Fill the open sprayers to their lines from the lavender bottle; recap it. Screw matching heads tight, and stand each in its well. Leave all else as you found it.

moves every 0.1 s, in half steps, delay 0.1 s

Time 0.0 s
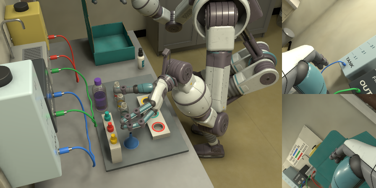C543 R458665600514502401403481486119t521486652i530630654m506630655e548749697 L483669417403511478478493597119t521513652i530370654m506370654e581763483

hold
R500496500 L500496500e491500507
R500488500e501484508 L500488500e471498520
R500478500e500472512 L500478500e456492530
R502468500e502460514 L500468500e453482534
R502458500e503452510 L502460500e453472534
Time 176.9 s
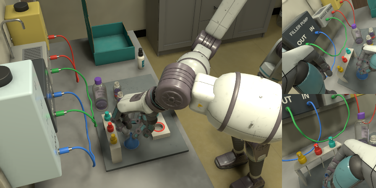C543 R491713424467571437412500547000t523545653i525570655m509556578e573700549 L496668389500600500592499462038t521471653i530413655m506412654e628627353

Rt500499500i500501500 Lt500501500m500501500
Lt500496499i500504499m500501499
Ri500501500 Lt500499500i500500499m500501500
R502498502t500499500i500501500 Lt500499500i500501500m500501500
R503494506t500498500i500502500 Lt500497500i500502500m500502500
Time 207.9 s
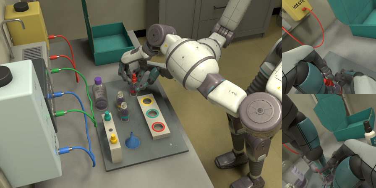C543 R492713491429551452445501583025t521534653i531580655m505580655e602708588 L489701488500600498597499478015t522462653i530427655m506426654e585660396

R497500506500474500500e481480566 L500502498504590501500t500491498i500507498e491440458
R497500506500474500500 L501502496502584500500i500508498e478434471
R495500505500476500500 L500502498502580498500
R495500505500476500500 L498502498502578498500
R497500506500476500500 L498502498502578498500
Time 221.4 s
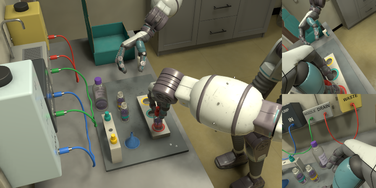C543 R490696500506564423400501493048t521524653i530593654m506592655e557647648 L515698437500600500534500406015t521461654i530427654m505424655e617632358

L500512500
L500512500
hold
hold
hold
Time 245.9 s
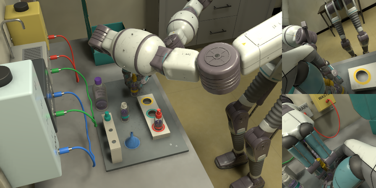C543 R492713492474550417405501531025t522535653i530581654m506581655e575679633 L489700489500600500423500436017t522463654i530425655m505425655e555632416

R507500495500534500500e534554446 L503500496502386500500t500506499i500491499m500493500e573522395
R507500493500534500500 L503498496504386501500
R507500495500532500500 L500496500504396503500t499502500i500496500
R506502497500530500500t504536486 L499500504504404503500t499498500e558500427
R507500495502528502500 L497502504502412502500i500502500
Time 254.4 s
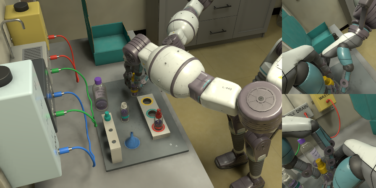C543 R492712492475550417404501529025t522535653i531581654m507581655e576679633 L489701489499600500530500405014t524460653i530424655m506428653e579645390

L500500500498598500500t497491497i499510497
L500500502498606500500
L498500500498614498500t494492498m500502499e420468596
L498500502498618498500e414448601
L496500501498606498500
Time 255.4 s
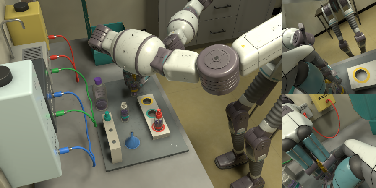C543 R492712492475550417405501530025t523536653i531582654m507581655e576679633 L490701488500600501417501444009t527457653i529430654m505425654e555635418

Rt500517495i499489497m500494497 L497500504498458502500e519506464
Rt499500500i500499500m500500501 L497500504500426502500i500502499
Rt499499500i501500500m500501500 L500500500502438500500
Ri500499500 L500500498
Rt499499500i500498499m500499499 L498500502502494500500
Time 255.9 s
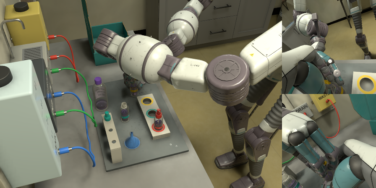C543 R492713492475550417404501529030t523534653i531586655m506583656e576679633 L490700489500600499443500418010t523458653i529432654m506424655e560638410

Rt500499499i500499499m500501499 Li500499500m501507497
Rt499494499i500503499m500506499
Rt499490500i499507499m500509499 Lt496495498i500502499
Rt499490501i499510500m500509500
Rt499494501i499508500m500505500
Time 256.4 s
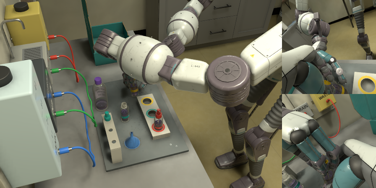C543 R492713492475550417404501529043t522527653i530591654m506590655e576679633 L489700489500600500444500417011t520459653i529432653m506423655e561638409

Rt499498500i500502500
Ri500498500
Ri500496500
hold
hold
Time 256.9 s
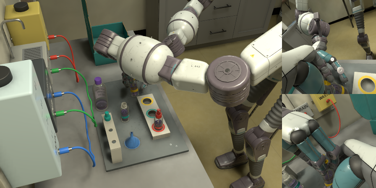C543 R492713492475550417404501529049t521523653i530593654m506593655e576679633 L489701489500600500444500417011t520459653i529433653m506423655e561638409

L500500500
hold
hold
Lt499494499
hold
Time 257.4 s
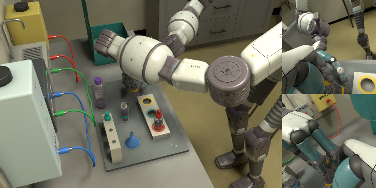C543 R492713492475550417404501529049t521523653i530593654m506593655e576679633 L489700489500600500444500417011t520459653i529433653m506423655e561638409

hold
hold
hold
hold
hold
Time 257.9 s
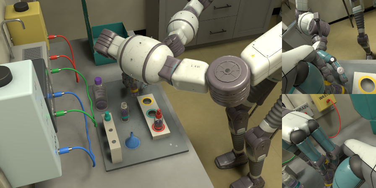C543 R492713492475550417404501529049t521523653i530593654m506593655e576679633 L489700489500600500444500417011t520460653i529433653m506424655e561638409

hold
Lt500494498
hold
hold
hold
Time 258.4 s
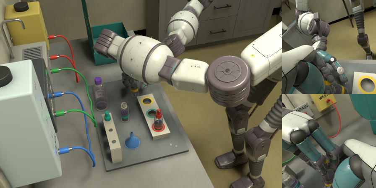C543 R492713492475550417404501529049t521523653i530593654m506593655e576679633 L489700489500600500444500417010t521459653i529433653m506424655e561638409

hold
hold
hold
hold
hold
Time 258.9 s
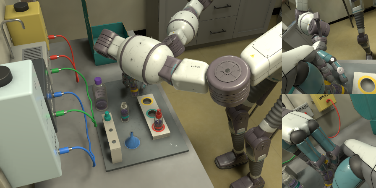C543 R492713492475550417404501529049t521523653i530593654m506593655e576679633 L489700489500600500444500417010t521459653i529433653m506424655e561638409

hold
Lt500494499
hold
hold
L502500498504500503500
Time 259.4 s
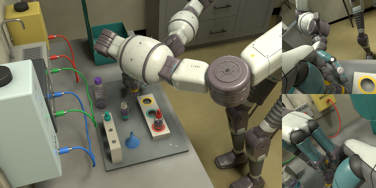C543 R492713492475550417404501529049t521523653i530593654m506593655e576679633 L489700489500600500444500417010t522459653i529433653m506424655e561638409

L505502495505500505500
R500502500 L507502491507500507500
L510502489509500507500
R500500500 L510502489511500510500e524508469
L510504489511500510500e524508469
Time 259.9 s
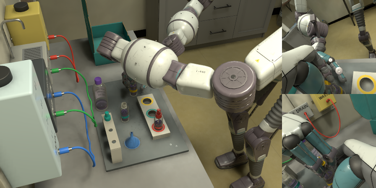C543 R492713492475550417404501529049t521523653i530593654m506593655e576679633 L490701487495600505444502417010t522460653i529433653m506425654e564640405

L507500491509500507500
L505504495507500505500
L500500498
hold
hold
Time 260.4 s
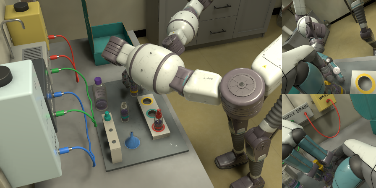C543 R492713492475550417404501529049t521523653i530593654m506593655e576679633 L491701486489599511444503417010t522460653i529433653m506425654e569642400

hold
Lt499496499m500504498
Lt500499500m500501500
Lt500501500i500499500m500499500
hold
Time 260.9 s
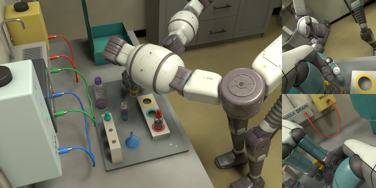C543 R492713492475550417404501529049t521523653i530593654m506593655e576679633 L491701486490599511444503417011t522460654i529433653m506424655e569642400

L500502500498498498500t500501500i500498500m500499500
L498500502497494495500t500501500i500498500m500499500
L495500503493488493500t500505500i500495501m500495500
L494498503491484491500t500507500i500488502m500492500
L492498503489484488500t499507500i500487502
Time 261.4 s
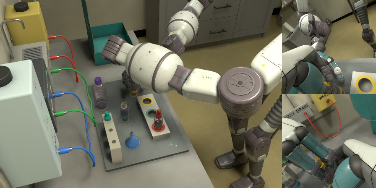C543 R492713492475550417404501529049t521523653i530593654m506593655e576679633 L491701486493599507448503414019t522464654i530429653m506420655e568641400

L492498503489484488500t499504500i500489501
L493500505491488491500
L495500503493490495500
Li500499500
hold
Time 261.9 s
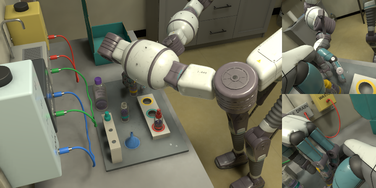C543 R492713492475550417404501529049t521523653i530593654m506593655e576679633 L490701487500600499459499409033t521469654i530416654m506415655e565640403

hold
hold
hold
hold
hold
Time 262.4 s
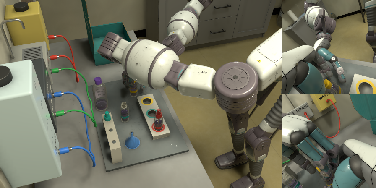C543 R492713492475550417404501529049t521523653i530593654m506593655e576679633 L490701487500600499459499409034t521469654i530416655m506415655e565639403

hold
hold
hold
hold
hold
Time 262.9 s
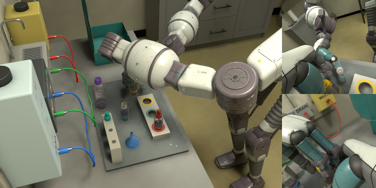C543 R492713492475550417404501529049t521523653i530593654m506593655e576679633 L490701487500600499459499409034t521469654i530416655m506415655e565639403

hold
hold
hold
hold
hold
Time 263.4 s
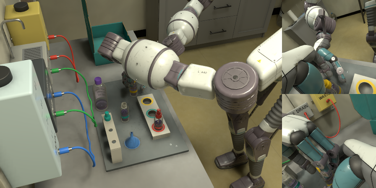C543 R492713492475550417404501529049t521523653i530593654m506593655e576679633 L490701487500600499459499409034t521469654i530416655m506415655e565639403

hold
hold
hold
hold
hold
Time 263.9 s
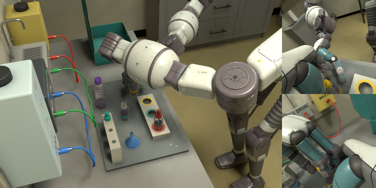C543 R492713492475550417404501529049t521523653i530593654m506593655e576679633 L490701487500600499459499409034t521469654i530416655m506415655e565639403

hold
hold
hold
hold
hold
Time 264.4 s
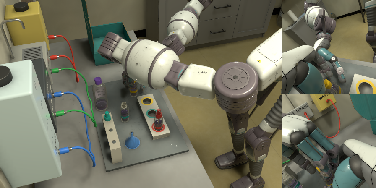C543 R492713492475550417404501529049t521523653i530593654m506593655e576679633 L490701487500600499459499409034t521469654i530416655m506415655e565639403

hold
L498500502t500496500i500502500m500503500
L495500503t500494500i500505500m500505500
L494500503t500494500m500505500
L494500503t500494500i500505500m500505500
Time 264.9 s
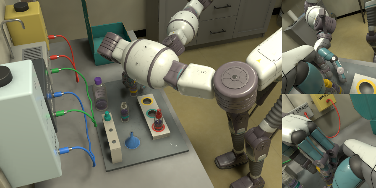C543 R492713492475550417404501529049t521523653i530593654m506593655e576679633 L489701487500600499459499409026t521465654i530419655m506418655e565639404

L495500503t500495500i500505500m500505500
Lt500495500i500505500m500505500
Lt500495500i500505500m500506500
Lt500498499i500501499m500501499
Lt500494498i500502499m500501499
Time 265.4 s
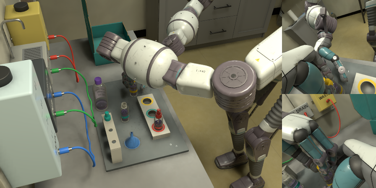C543 R492713492475550417404501529049t521523653i530593654m506593655e576679633 L488701487500600499459499409016t522461654i530425655m506424655e564639405

Lt501490496i500504498m500502498
Lt501489497i500506499
Lm500504498
Lt500492498i500506498
hold
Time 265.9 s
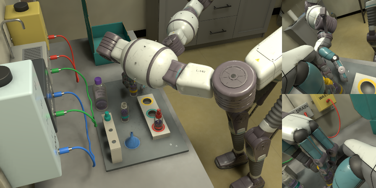C543 R492713492475550417404501529049t521523653i530593654m506593655e576679633 L488701487500600499459499409014t522459653i530425655m506423654e564639405

R501498504 L500496500t500491498
R503494510 L500492500t500493498i500504499m500503499
R507486523e497476526 L500480500t500494498i500503499
R508478531502498500500e495464538 L502468500
R505468535504490499500 L502452498500498500500
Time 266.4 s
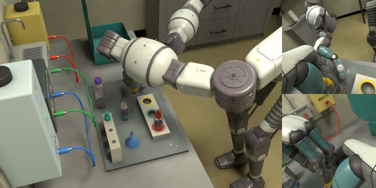C543 R493711495475550417404501529049t521523653i530593654m506593655e576677635 L488698487500600499459499409015t522459653i530425654m506423654e564639404

R500464530508482499500 L505442497500496498500e498470482
R489458519512474498500 L512446485500486498500t500492498i500504499
R481456507516466498500 L524458473500476500500t500491498i499505499
R476456501519464496500 L538480457500464500500
R478460499517466496500 L548496444502454500500m500504499
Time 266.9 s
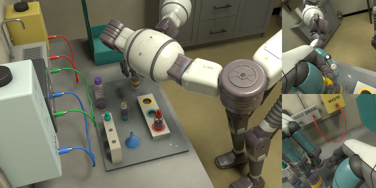C543 R492702500492558419400500509049t521523653i530593654m506593655e566660646 L492686484500600499470499405014t521459653i530425654m506423654e567633397

R484470500512474498500 L552512442502450500500
R490480501508482499500 L547520448502454500500e583508422
R496490499 L535522464502466500500e562504446
L523526477502478500500
L512524489500488498500
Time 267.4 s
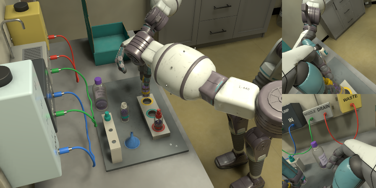C543 R489696500506564423400501493049t521523653i530593654m506593655e555644648 L503690472500600500506500400014t521459653i529425655m506424655e586635378

L503516494
R500498500 L498506500500500500500
hold
hold
R500500500
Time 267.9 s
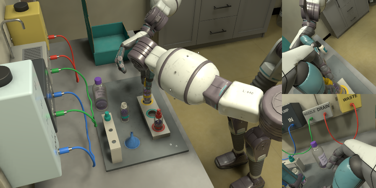C543 R489696500506564423400501493049t521523653i530593654m506593655e555643648 L504693471500600500509499400014t521459653i529425655m506424655e589637376

hold
L500502500
L500504502
L500506502
L497508504
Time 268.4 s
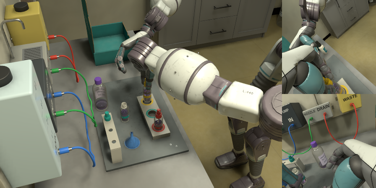C543 R489696500506564423400501493049t521523653i530593654m506593655e555643648 L504694472500600500509500400014t521459653i529425655m506424655e589637376

L498510502
L498514502
L500516500
L500516500
L500510500
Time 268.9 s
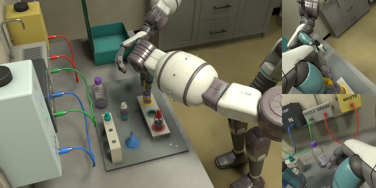C543 R489696500506564423400501493049t521523653i530593654m506593655e555643648 L503697472500600500509500400014t521459653i529425655m506424655e588638377

L500506500
hold
hold
hold
L500504500
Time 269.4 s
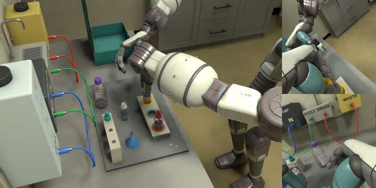C543 R489696500506564423400501493049t521523653i530593654m506593655e555643648 L503698472500600500509499400014t521459653i529425655m506424655e589639377

L500508500
L500512500
L500510500
L500508500
hold
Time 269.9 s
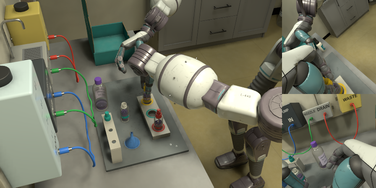C543 R489696500506564423400501493049t521523653i530593654m506593655e555643648 L503700472500600500509499400014t521459653i529425654m506424655e589640378

hold
hold
Lt500496499i500503499m500502499
Lt500499500i500501500m500501500
Lt500501500i500499500m500499500
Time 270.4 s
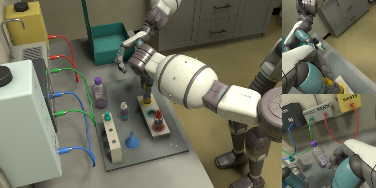C543 R489696500506564423400501493049t521523653i530593654m506593655e555643648 L503700472500600500509500400015t521460653i529425654m505424655e589640378

hold
Lt500501500i500498500m500498500
Li500498500m500498500
Lt500505500i500495500m500495500
Lt500508500i500493500m500494500
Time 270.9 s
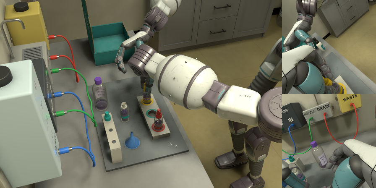C543 R489696500506564423400501493049t521523653i530593654m506593655e555644648 L503700472500600499509499400019t521461653i529423655m505421655e589640378

Lt500506500
hold
hold
hold
hold
